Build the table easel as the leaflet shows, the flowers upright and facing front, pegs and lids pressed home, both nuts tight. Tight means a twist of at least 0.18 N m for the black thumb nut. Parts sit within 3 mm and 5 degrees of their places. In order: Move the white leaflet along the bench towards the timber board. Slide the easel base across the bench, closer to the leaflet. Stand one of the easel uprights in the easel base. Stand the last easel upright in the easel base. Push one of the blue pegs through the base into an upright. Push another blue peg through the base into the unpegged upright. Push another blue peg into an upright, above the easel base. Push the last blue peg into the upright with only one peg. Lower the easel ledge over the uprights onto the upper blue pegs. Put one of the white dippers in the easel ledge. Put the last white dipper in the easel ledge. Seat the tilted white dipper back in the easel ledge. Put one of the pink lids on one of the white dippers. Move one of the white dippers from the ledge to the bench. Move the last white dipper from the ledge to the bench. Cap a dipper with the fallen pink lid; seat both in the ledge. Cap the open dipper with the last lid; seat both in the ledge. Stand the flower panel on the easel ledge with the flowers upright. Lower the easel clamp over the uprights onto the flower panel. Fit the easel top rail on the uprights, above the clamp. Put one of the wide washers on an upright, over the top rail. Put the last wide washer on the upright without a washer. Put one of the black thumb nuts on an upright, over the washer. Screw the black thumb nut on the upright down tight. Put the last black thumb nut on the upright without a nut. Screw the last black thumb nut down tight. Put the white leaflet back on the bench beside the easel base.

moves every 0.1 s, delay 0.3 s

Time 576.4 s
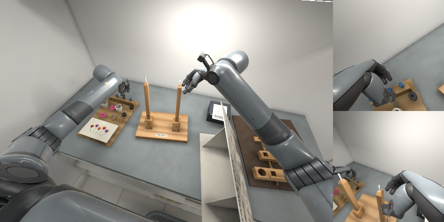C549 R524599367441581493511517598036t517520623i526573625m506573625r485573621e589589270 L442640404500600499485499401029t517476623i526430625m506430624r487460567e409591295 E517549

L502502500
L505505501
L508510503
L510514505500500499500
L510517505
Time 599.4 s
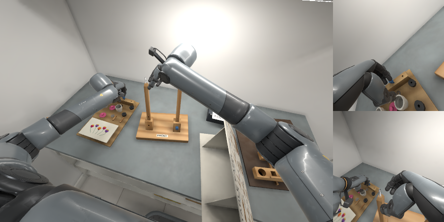C549 R486597372442581491509517598037t517520624i526573625m506573624r485573621e571576285 L436641398490599506479504402029t517476623i526430625m506430625r487460566e399588287 E517549

L496500506
L499500501500499500500
L500500500
hold
hold
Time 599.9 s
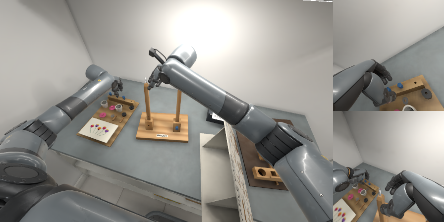C549 R485597372442581491509517598037t517520624i526573625m506573624r485573621e570576285 L431642408501600500491500400029t517476623i526430625m506430625r487460566e407587297 E517549

L501502500
L503504501
L507508503
L509512505500500501500
L510515505
L508515503
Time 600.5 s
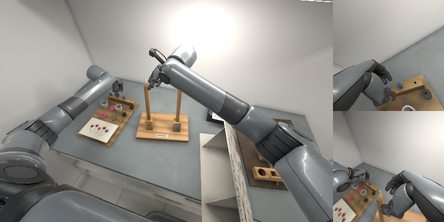C549 R486597372442581491509517598037t517520624i526573625m506573624r485573621e570576285 L432643409501600500492500400029t517476623i526430625m506430625r487460566e408587297 E517549

L504514501
L501511500500500500500
L500508500
L500504500
hold
